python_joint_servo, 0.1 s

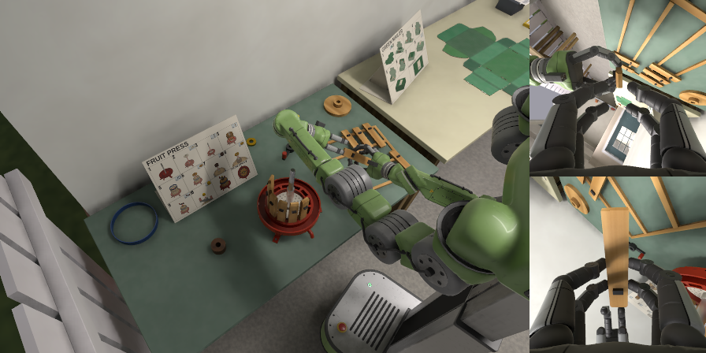R joints -17 -36 9 127 124 59 74, 447 -216 159, 84 -26 -48, -12 77 -63, 25, tips 19 -21 146, 18 20 146, -18 21 146, -18 -20 146. L joints -21 43 31 15 99 -131 -110, 506 -165 230, -51 -61 -60, 85 -26 -46, 26, tips 19 21 147, 18 -21 146, -18 -21 147, -18 21 146. Torso joints 778. Base. Camera 201 627 1220, 36 -43 -83, -77 -63 0
right.servo_j([-0.302, -0.637, 0.158, 2.223, 2.167, 1.038, 1.297])
right.gripper.move(0.025)
right.move_thumb(0.019, -0.021, 0.146)
right.move_index(0.018, 0.020, 0.146)
right.move_middle(-0.018, 0.021, 0.146)
right.move_ring(-0.018, -0.020, 0.146)
left.servo_j([-0.359, 0.745, 0.535, 0.266, 1.729, -2.294, -1.922])
left.gripper.move(0.026)
left.move_thumb(0.019, 0.021, 0.147)
left.move_index(0.018, -0.021, 0.146)
left.move_middle(-0.018, -0.021, 0.147)
left.move_ring(-0.018, 0.021, 0.146)
torso.move(0.778)
base.move(0.000, 0.000, 0.000)

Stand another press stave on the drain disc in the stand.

right.servo_j([-0.341, -0.630, 0.147, 2.214, 2.097, 1.021, 1.342])
right.gripper.move(0.010)
right.move_thumb(0.019, -0.007, 0.142)
right.move_index(0.018, 0.000, 0.139)
right.move_middle(-0.018, 0.002, 0.140)
right.move_ring(-0.018, 0.000, 0.139)
left.servo_j([-0.365, 0.728, 0.537, 0.282, 1.721, -2.275, -1.930])
left.move_index(0.018, -0.022, 0.146)
left.move_ring(-0.018, 0.020, 0.146)
